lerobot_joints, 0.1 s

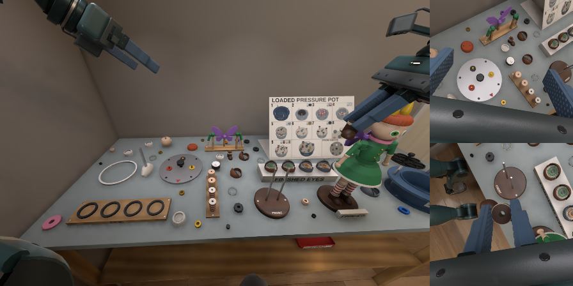R joints 120 53 -89 89 -49 94 -44, 445 -201 1079, 1 50 -86, 100 -1 1, 22. L joints 152 66 -113 99 -64 72 6, 471 290 1170, 65 -38 -66, -50 -86 0, 110. Torso joints 251. Base. Camera 116 20 1200, 82 19 -54, 22 -97 0
{"right_j1.pos": 119.8, "right_j2.pos": 53.3, "right_j3.pos": -88.8, "right_j4.pos": 89.1, "right_j5.pos": -49.0, "right_j6.pos": 93.5, "right_j7.pos": -43.7, "right_grip.pos": 20, "left_j1.pos": 152.3, "left_j2.pos": 66.3, "left_j3.pos": -112.7, "left_j4.pos": 99.2, "left_j5.pos": -63.9, "left_j6.pos": 72.0, "left_j7.pos": 5.7, "left_grip.pos": 100, "t1.pos": 251.0, "forward.pos": 0.0, "left.pos": 0.0, "turn_left.pos": 0.0}

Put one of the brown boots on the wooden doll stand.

{"right_j1.pos": 116.2, "right_j2.pos": 50.0, "right_j3.pos": -89.1, "right_j4.pos": 86.7, "right_j5.pos": -48.9, "right_j6.pos": 94.5, "right_j7.pos": -53.3, "right_grip.pos": 0, "left_j1.pos": 152.3, "left_j2.pos": 66.4, "left_j3.pos": -112.7, "left_j4.pos": 99.3, "left_j5.pos": -63.9, "left_j6.pos": 72.0, "left_j7.pos": 5.7, "left_grip.pos": 100, "t1.pos": 251.3, "forward.pos": 0.0, "left.pos": -0.2, "turn_left.pos": 0.0}
